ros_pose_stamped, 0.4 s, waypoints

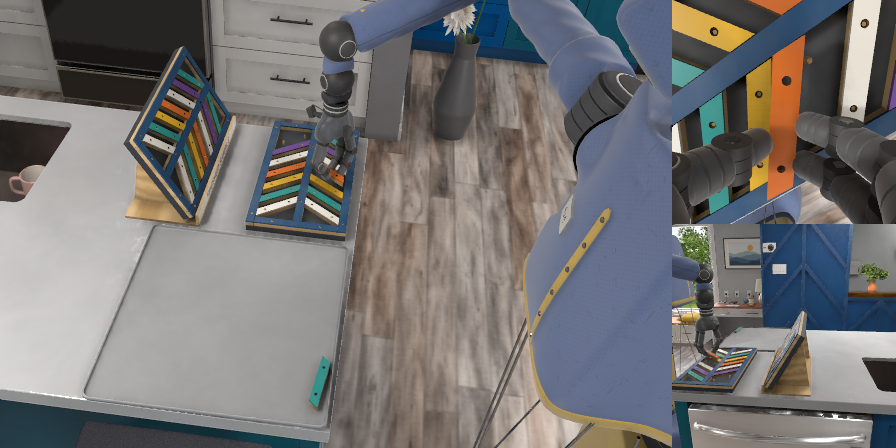R 583 -579 992, -1 0 -100, -60 -80 0, 14, tips 0 -20 176, 15 17 178, -15 17 178. Base. Camera 483 885 2149, 4 -74 -67, -99 -11 6
pose: {position: {x: 0.5832, y: -0.5793, z: 0.9922}, orientation: {x: 0.949, y: -0.315, z: -0.006, w: 0.000}}
gripper: {position: 0.0141}
thumb: {thumb_x: 0.0000, thumb_y: -0.0197, thumb_z: 0.1758}
index: {index_x: 0.0152, index_y: 0.0168, index_z: 0.1777}
middle: {middle_x: -0.0152, middle_y: 0.0170, middle_z: 0.1779}
base: {forward: 0.0000, left: 0.0000, turn_left: 0.000}

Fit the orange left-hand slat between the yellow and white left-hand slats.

pose: {position: {x: 0.5832, y: -0.5992, z: 0.9828}, orientation: {x: 0.954, y: -0.299, z: -0.005, w: 0.002}}
gripper: {position: 0.0000}
thumb: {thumb_x: 0.0000, thumb_y: -0.0073, thumb_z: 0.1709}
index: {index_x: 0.0152, index_y: 0.0076, index_z: 0.1743}
middle: {middle_x: -0.0152, middle_y: 0.0078, middle_z: 0.1741}
